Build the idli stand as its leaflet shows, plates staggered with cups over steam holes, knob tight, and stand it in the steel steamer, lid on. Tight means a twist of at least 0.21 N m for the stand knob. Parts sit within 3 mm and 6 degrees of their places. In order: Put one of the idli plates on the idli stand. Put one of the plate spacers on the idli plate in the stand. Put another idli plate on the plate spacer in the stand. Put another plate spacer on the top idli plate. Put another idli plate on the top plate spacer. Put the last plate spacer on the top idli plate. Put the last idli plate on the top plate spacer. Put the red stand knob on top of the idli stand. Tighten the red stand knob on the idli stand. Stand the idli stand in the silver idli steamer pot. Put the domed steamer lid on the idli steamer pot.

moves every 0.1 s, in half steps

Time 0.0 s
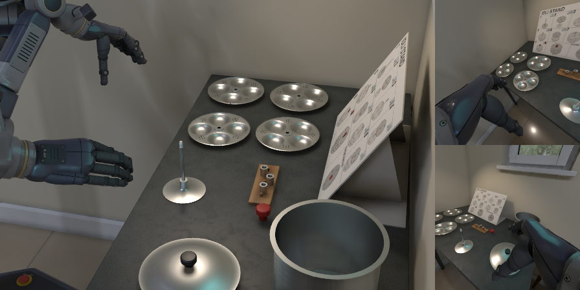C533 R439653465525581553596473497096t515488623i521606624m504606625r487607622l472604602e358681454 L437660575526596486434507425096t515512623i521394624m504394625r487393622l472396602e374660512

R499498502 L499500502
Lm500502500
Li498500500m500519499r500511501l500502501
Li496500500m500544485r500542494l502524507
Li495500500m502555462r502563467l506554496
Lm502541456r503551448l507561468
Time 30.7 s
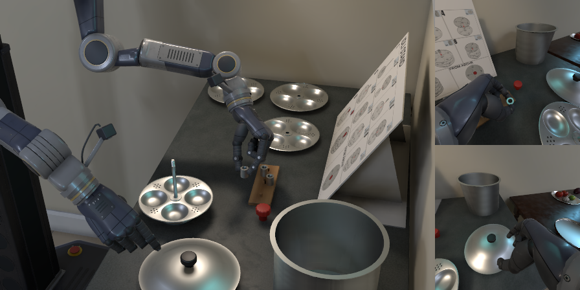C533 R458691465541587529558500419034t514513624i515581625m506543574r490540566l479539560e369664527 L504699530472582450413500549004t515467624i516440625m507456566r491459558l479460553e423654585

L398452511499500502500m500500497l500499498
L398454508m500500497r499499499
L398456504e437528581
L398458500
L396460493t502489497m500499499r500499499l500499499
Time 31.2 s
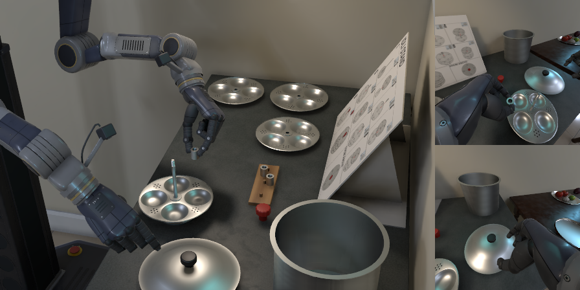C533 R458691465541587529559500419034t514513624i515581625m506543574r490540566l479539560e369664527 L476687531472582450413500549004t515467624i516440625m507456563r490458557l479460552e404663607

L396460484
L407456472
L426452460
L486456451
L545464448
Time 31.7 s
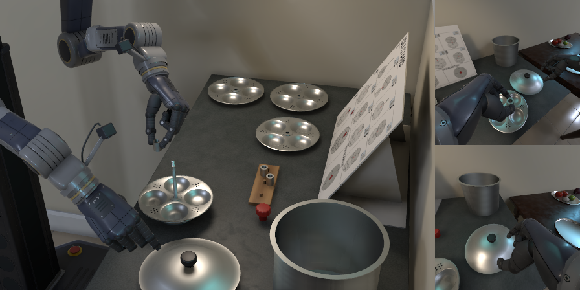C533 R458690465541587529558500419034t514513624i515581625m506543574r490540566l479539560e369664527 L462675521472582450413500549004t516467624i516440625m507455562r490458556l478459551e403664616

L555488462
L533510481
L514514497
hold
hold
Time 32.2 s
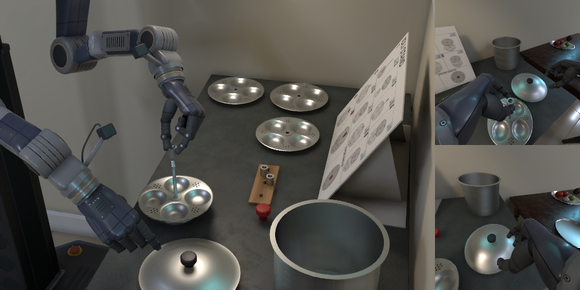C533 R458691465541587529558500419034t514513624i515581625m506543574r490540566l479539560e369664527 L469676517471582450413500549004t516467624i516440625m507455562r490458556l478459551e403661601

hold
L496506502
L494514506
L496522507
L497530505
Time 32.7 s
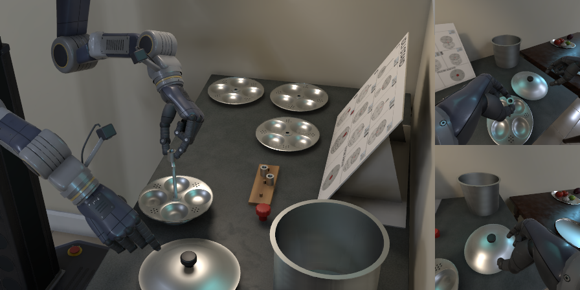C533 R458691465541587529558500419034t514513624i515581625m506543574r490540566l479539560e369664527 L468680517471582450413500549004t516467624i516440625m507455562r490458556l478459551e403662604

L498548503
L496570502e496502521
L497580501
L499578502
L498564503
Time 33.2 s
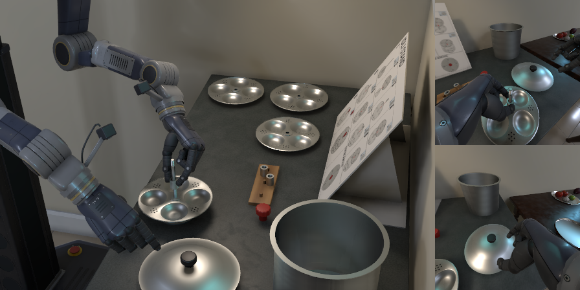C533 R458691465541587529558500419034t514513624i515581625m506543574r490540566l479539560e369664527 L468697517471582450413500550004t516467624i516440625m507455562r490458556l478459551e403663609

L498548503
L499526502
hold
hold
hold
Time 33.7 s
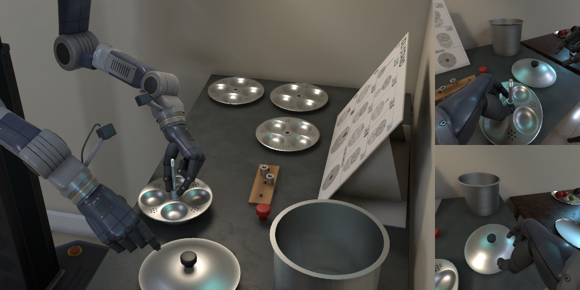C533 R458691465541587529558500419034t514513624i515581625m506543574r490540566l479539560e369664527 L468704517471582450413500549004t516467624i516440625m507455562r490458556l478459551e403663610

Lt501494499i501506499
Lt501500500i500501500
Lt500501500i500499500
Lt500503500i500497500
Lt500503500i500496500
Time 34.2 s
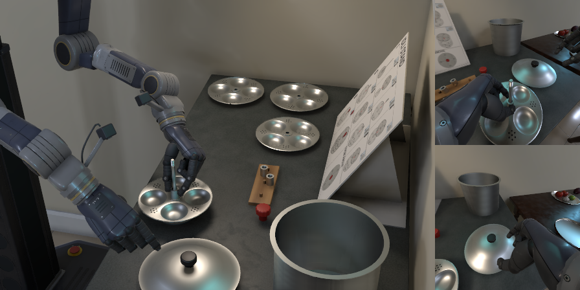C533 R458691465541587529558500419034t514513624i515581625m506543574r490540566l479539560e369664527 L468704517471582450413500549008t516469624i516437626m507455562r490458556l478459551e403663610

Lt500504500i500496500
Li499497500m500501504r500502502l500501502
Lt499502500m500502507r500502506l500502505
Lm500502508
Lm500500505
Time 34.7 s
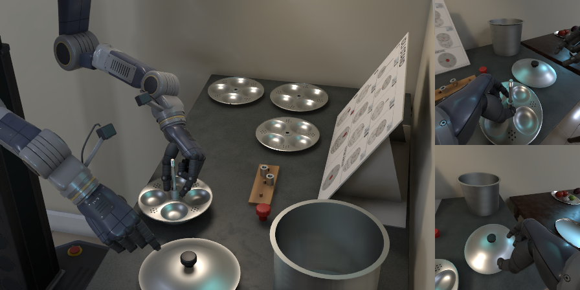C533 R458691465541587529558500419034t514513624i515581625m506543574r490540566l479539560e369664527 L468704517471582450413500549012t515473625i515434626m507457569r490460561l478461555e403663610

L500492507t500507500i500493500m500499504r500500502l501500502
L506476516m499499503r500500502
L509454527r500500502l500500502
L510432537501502498500m500500502r500500502l500500502
L501418539504504498500t500502500i500499500m500500501r500500502
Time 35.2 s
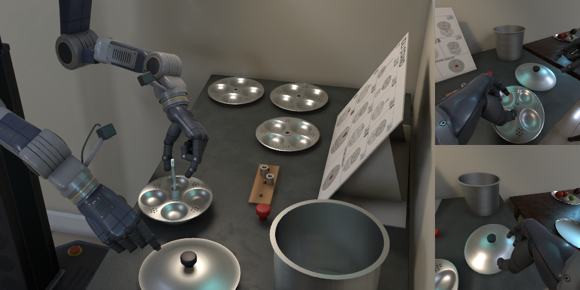C533 R458691465541587529558500419034t514513624i515581625m506543574r490540566l479539560e369664527 L470692524472582451413500550023t515479624i515427626m506457574r490460564l478461558e403663612

L488406537506506494500t500501500r500500502l501500502
L479398534506506494500t500502500i500499500
L474396533508506495500
L474396533509508494500t500502500i499498500e496494455
L476396534509508494500e496490436
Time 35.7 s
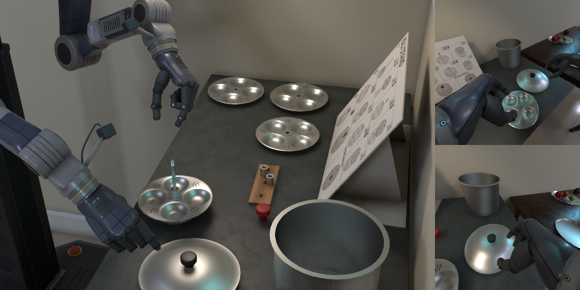C533 R458691465541587529558500419034t514513624i515581625m506543574r490540566l479539560e369664527 L465665533474587458416502555026t515482624i515425626m506456574r490460566l479461560e403663610

L476396534508508495500t500502500i500498500e502484423
L481396538509508494500t500501500e510478409
L492402547510508492500t500502500i500498500e524468399
L507410559510510492500t500501500
L517432556509510494500
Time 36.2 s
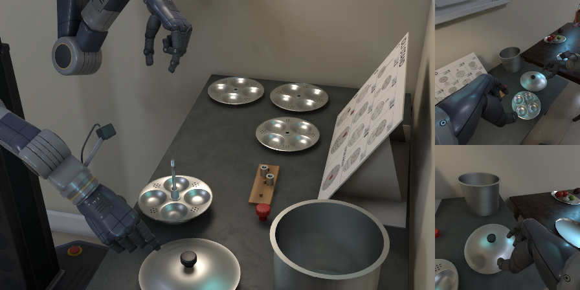C533 R458691465541587529558500419034t514513624i515581625m506543574r490540566l479539560e369664527 L464639546478592466420503560029t515484624i515422626m506456574r490460566l479461560e408656587

L519464541
L521480527502504497500e545494496
L518486521502502497500e562514540
R498498503 L517490522502502497500e574522570
L514494523503502499500e573520582
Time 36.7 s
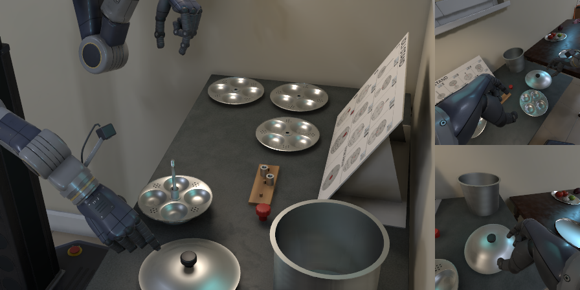C533 R458691465541586529558500419034t514513624i515581625m506543574r490540566l479539560e369664527 L468635552480593469422504563029t515484624i515422626m506456574r490460566l479461560e424656590

L512496522502502501500e562510575
L514496523503502499500e548502559
L529494537502504497500e550496555
L554494560505506496500e557490563
L573500575506506494500e552488557
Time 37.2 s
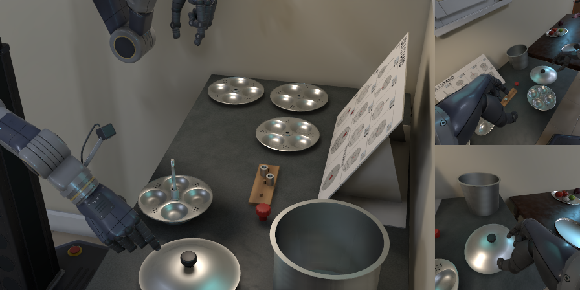C533 R458691465541586529558500419034t514513624i515581625m506543574r490540566l479539560e369664527 L476634562481595474424503565029t515484624i515422626m506456574r490460566l479461560e439656608

L580506579507506493500e540488542
L579518574508508491500
L578532564508508491500
L575550550508506491500
L571566538510506492500
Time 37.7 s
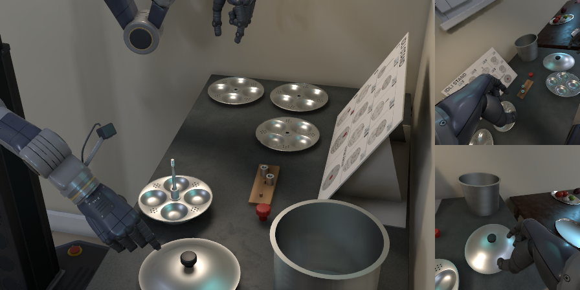C533 R458691465541587529558500419034t514513624i515581625m506543574r490540566l479539560e369664527 L501643581486597482430503571029t515484624i515422626m506456574r490460566l479461560e445654617

L566578527510506492500
L559588519508506491500
L555592511508506491500
L552594507508506491500
L552594507508506491500
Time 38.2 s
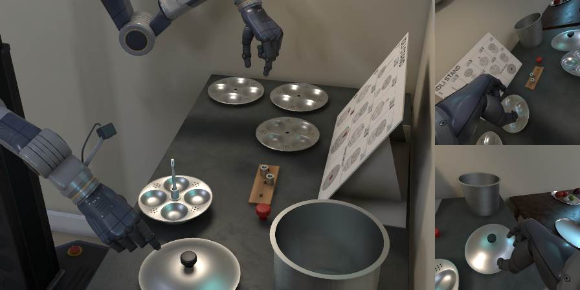C533 R458691465541587529558500419034t514513624i515581625m506543574r490540566l479539560e369664527 L517668585492599491435502576029t515484624i515422626m506456574r490460566l479461560e442656619

L552594507508506491500
L553594505507506493500
L553594505507506493500
L552594507508506491500
L549594505508506491500
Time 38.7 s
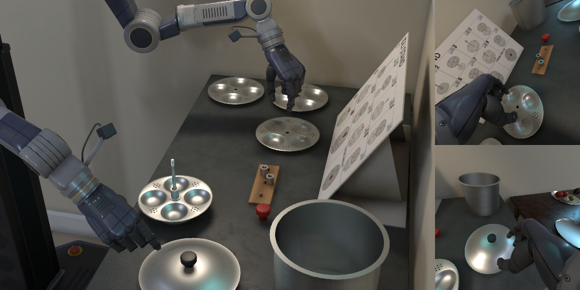C533 R458691465541587529558500419034t514513624i515581625m506543574r490540566l479539560e369664527 L531691587496600497439500580029t515484624i515422626m506456574r490460566l479461560e445655620

L536582504504504493500
L516564501503502495500
L503538499
hold
L498500499
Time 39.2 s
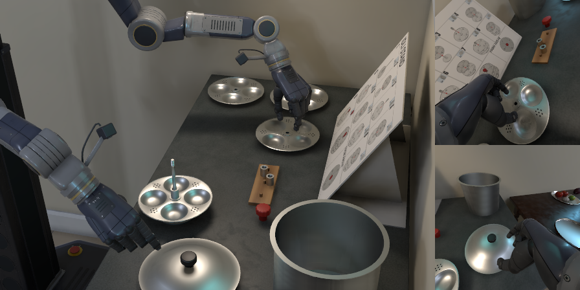C533 R458691465541587529558500419034t514513624i515581625m506543574r490540566l479539560e369664527 L536706588499600500441500581029t515484624i515422626m506456574r490460566l479461560e448653619

hold
hold
R509498508500498500500 L498516499
R524496518499496502500 L498542496
R543494530496494502500 L485542493498500499500
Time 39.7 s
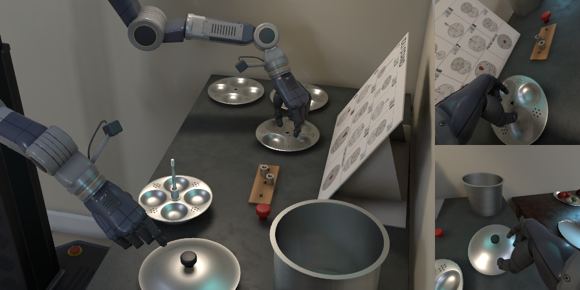C533 R462690467539587529560500420034t514513624i515581625m506543574r490540566l479539560e370664526 L536712587499600500441500581029t515484624i515422626m506456574r490460566l479461560e448653619

R558492539496492502500 L469520490
R564492548496490502500 L447504483
R564492552495490504500 L425500476
R558492558495490504500 L414502471t501500500i500502499
R549492564496490502500 L412504470t502500500
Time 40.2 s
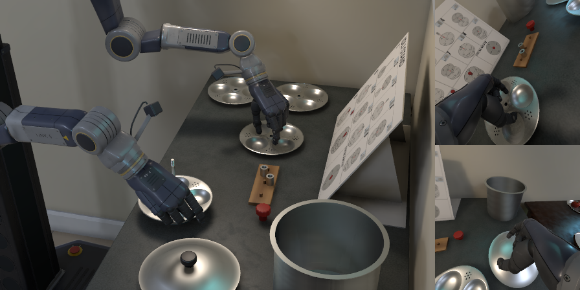C533 R479688482534590529567499426034t514513624i515581625m506543574r490540566l479539560e375664520 L520713582501600499441501581031t513485624i514421625m506456574r490460566l479461560e433660619

R543494570496490502500 L411504472i501503499
R538496574495490504500 L411504472
R533496575495490504500 L412504470t502499500i501503500
R526498578496490502500 L412504470t502496499i501504500
R522500581496490502500 L423504475t501492499i501507500m500500497r500500497l500500497
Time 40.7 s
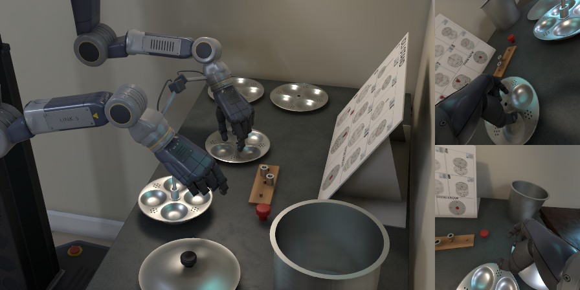C533 R488688502528592528574498433034t514513624i515581625m506543574r490540566l479539560e379664517 L498713574501600499441501581029t514484624i515422625m506456574r490460566l479461560e413664620

R517500582497490505500 L441504481
R514502582497490505500 L463496488m500500497r500500497
R510506582496490502500 L482482495t502498500i501503500m500500497r500500498l500500498
R502510582496490502500 L500470512498494503500i500501500m500500498
R495512582495490504500 L514464530493482507500t501502501m500500501r500500501l500500501
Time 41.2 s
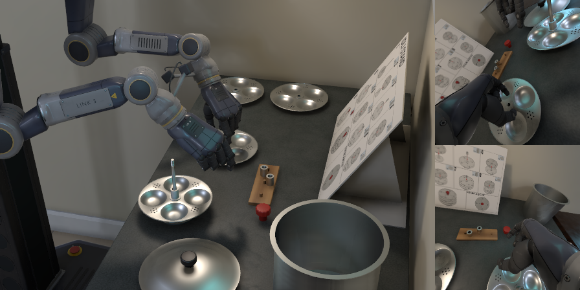C533 R491690524522594527580499440034t514513624i515581625m506543574r490540566l479539560e382664516 L493708574499600498438501578022t515478624i516427625m506456569r490460562l479461556e406664621

R489518581495490504500 L523468543488474511500t500506501i500495501m500500504r500500502
R480522577495488504500 L526476549485472512500t500503501i500498501m500500505r500499503
R473528573498488503500 L526484549485472512500t500506500i500495500r500500502l500500502
R468530570498490503500 L524486548487472513500t499500500i499500500r500500502
R465536566496492502500 L524490548487472513500t500504500i500496500
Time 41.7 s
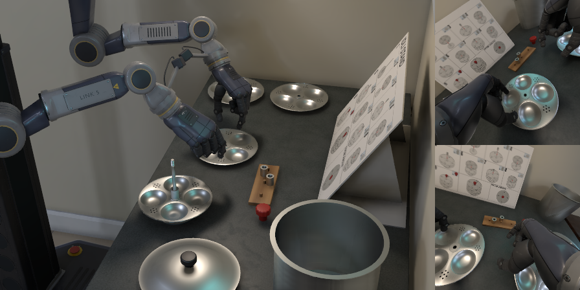C533 R484697545516595525586499448034t514513624i515581625m506543574r490540566l479539560e381664517 L500703587490598483419501559029t515484624i515423626m506457574r490460566l478461559e409664620

R466542561496492502500 L524496548485472512500l500500501
R476544546498492503500 L519510538490480508500
R489538521 L509526520495490504500t500501500
R496526502 L503526507
R498512499 L500512500500498500500
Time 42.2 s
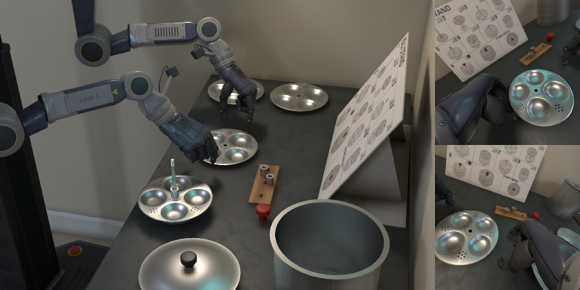C533 R480707552513596524588500452034t514513624i515581625m506543574r490540566l479539560e379664518 L503707593487596475413500548034t515487625i515420626m506456574r490460566l478461559e412664620

hold
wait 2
R498498499
hold
R498498496 L497498498
hold
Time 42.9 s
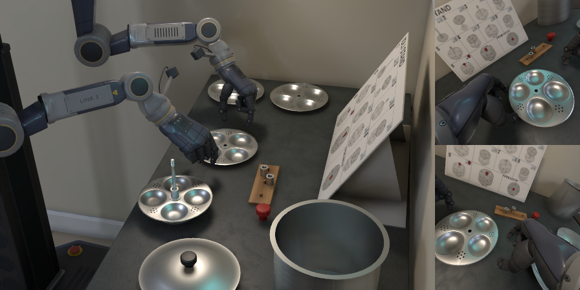C533 R480707552513596524588500452034t514513624i515581625m506543574r490540566l479539560e379664518 L503707593487596475412500548034t515487625i515420626m506456574r490460566l478461559e411664620

hold
R500502500 L500502500
R511516505 L513516506
R522530507 L523528512
R517532506 L518532509
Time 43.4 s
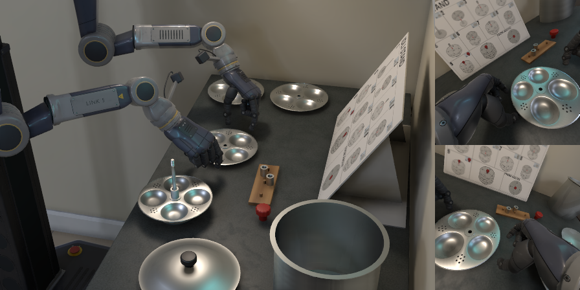C533 R484712553513596524588500452034t514513624i515581625m506543574r490540566l479539560e382664518 L506711594487596475412500548034t515487625i515420626m506456574r490460566l478461559e414664620

R505526503 L505528503
R499512502 L494514494
R497502501 L490502486
R500498504 L489498484
R503500507 L491498485
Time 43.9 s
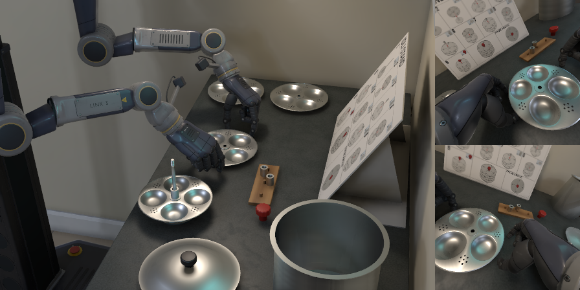C533 R484714554513596524588500452034t514513624i515581625m506543574r490540566l479539560e383664518 L505714592487596475412500548034t515487625i515420626m506456574r490460566l478461559e414664620

R505500508 L493500489502502501500
R503500507 L494500494
R501498506 L495498497500500500500
R500498507t502500501
hold
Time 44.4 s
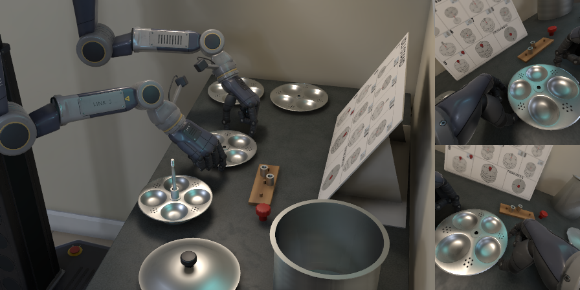C533 R485715555513596524587500451035t513512624i514581625m506543574r490540566l479539560e385663518 L505714591487596476412500548034t514487624i515419626m506456574r490460566l478461559e413664620

Ri501499501
Rt503501501 Lt502500500i500501500
Rt504501500
R501494503t503502500i501498500 L498496496i500502499
R499480502t502506499i501494499m500500499r500500499l500500499 L498482496t503500500i501502499
R499462502t502510499i502490499m500500497r500500497l501500497 L496462495
R494440494i501491499 L489440488500498500500t503499500
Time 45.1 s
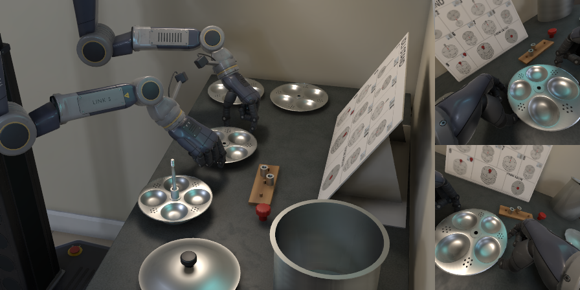C533 R485711555513596524587500451031t513515624i515579625m506543573r490540565l479539559e385663518 L505711591487596476412500548034t514488624i514420625m506456574r490460566l478461559e413664620

R494422484501496498500t502505500i501495500m500500497r500500497l501500497 L484424480
R491412477501494498500t502501500i500498500m500500497r500500497l500500497 L480416471500498500500t504498500
R487410473500494500500t503500500i501500500m500500497l500501498 L478412467500496500500i501501501
R486410470500494500500t503499500i501500500r499501499e504498490 L476410466499494502500t505498500
R487410468500494500500i501501500m500500501l500501501 L478410464i502501501
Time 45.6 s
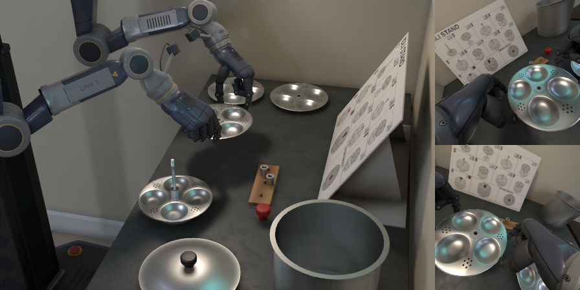C533 R483689548513596524589500455030t512516624i515578625m506544569r490540561l479540555e383663517 L501689585488596476410500544034t514487624i515420625m506456574r490460566l478461559e412664620

R485412464500494500500t503499500r500500501l500500502 L476414459499496502500t505498500
R480418457500492500500m500500502r500500502 L472418451500494500500
R476428445501492498500i501500500m500500502r500500502l500499502 L464428441498494499500
R471440437501492498500t503499500r500500502 L458440431497494501500
R465460428500492500500m500500502 L455460422499494502500i500501500
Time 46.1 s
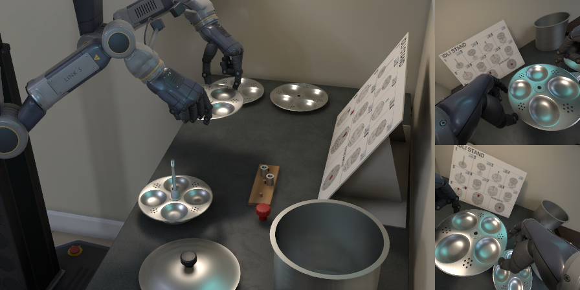C533 R477669534512596525592499460032t513515624i515579625m506543571r490541563l479539557e383663516 L493669572490596475408500539034t515487624i516420626m506456574r490460566l478461559e416664619

R463478420500494500500i501500500r500500501 L454478416500496500500t504498500
R463494417502494501500l500500501 L451492412500496500500
R462504419500494500500r500500501 L451502412499496502500
R462514419500494500500 L453514413497496501500
R462524422500492500500 L454524416498494499500t504497500
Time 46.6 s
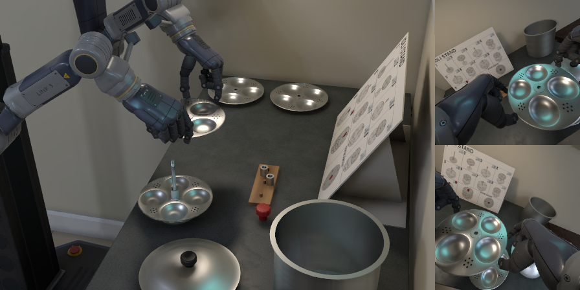C533 R467668511510596526593500464032t513514624i515580625m506543573r490540565l478539558e375664519 L482668550490596475406500535034t515487624i515420626m506456574r490460566l478461559e417664618

R466538426500492500500m500500501 L456536420
R470548436 L461544430498496499500
R480548461500496500500 L472546454i500502499
R490540486 L486540477
R496522500 L494522491i501502499
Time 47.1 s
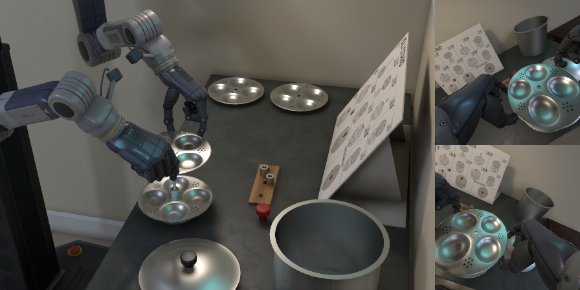C533 R461679497509596526595500468033t513514624i515581625m506543573r490540565l478539559e370664523 L474679536492596475405500532033t515487624i515420625m506456574r490460566l478461559e415664618

Lt504498501
R498500506 L497500498i501501500
hold
R498500506 Li501501501
R497506508500500500500 L498504499
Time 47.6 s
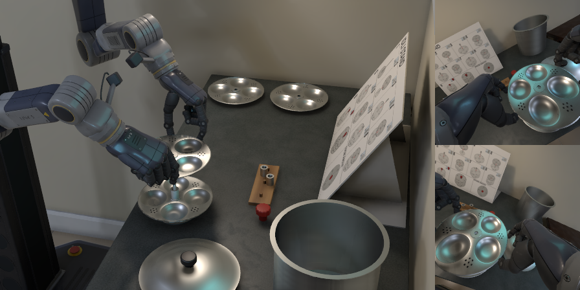C533 R461680497509596526595500468033t513514624i514581625m506543573r490540565l478539559e370664524 L474681535492596474405500532034t515487625i515419625m506456574r490460566l478461559e415664618

R498512511500502500500 L500510500499502502500
R498516511 L500514500t504498499i501502500
R498520506 L498520499498502499500
R498538506 L497538498
R498556506 L497554498
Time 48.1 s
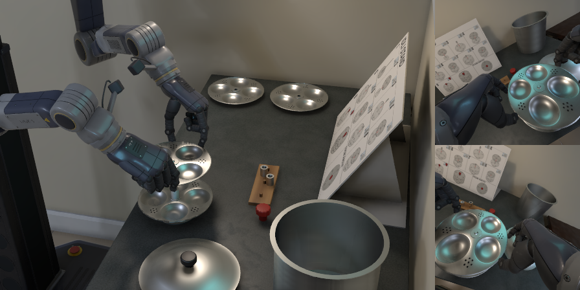C533 R461686497509596525594500467033t513514624i514581625m506543573r490540565l478539559e367664526 L474687536491596475406500533034t515487624i515420625m506456574r490460566l478461559e412664620

R498564506 L498562499
R498564506501500498500 L498562499t504497500
R498552506 L498550499
R498536506 L497536498
R498520506 L497518498
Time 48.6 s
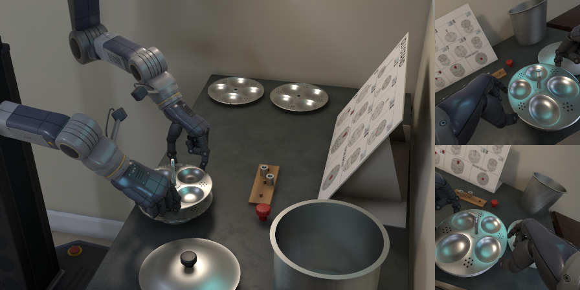C533 R461701497509596526594500467033t513514624i515581625m506543573r490540565l478539559e364663528 L474701536491596474406500533033t516486624i515420625m506456574r490460566l478461559e409664622

Lt503498500i500502500
hold
hold
R498500499 L501498503
R494496491 L504496512
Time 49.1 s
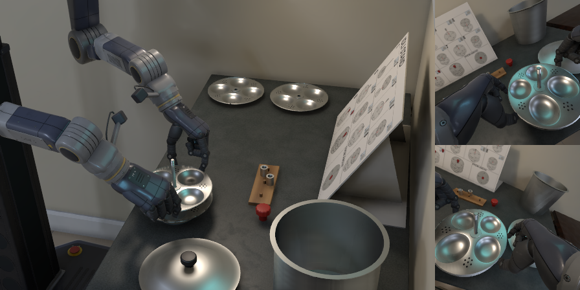C533 R461702497510596526594500467033t514514624i515580625m506543573r490540565l478539559e364663528 L474702536491596474406500533033t517486624i515421625m506456574r490460566l478461559e409664622

R490478479 L508480521
R488458466501504498500 L514464530500498500500t499498500i500501500
R488458455505516496500t500499500i500501500m500500501r500500501l501500501 L540466535492492502500t497500500
R490468444509528494500 L567478536485484502500t497498500i500502500
R493480441511534493500 L586492536482480503500t498496500i500505500m500500499
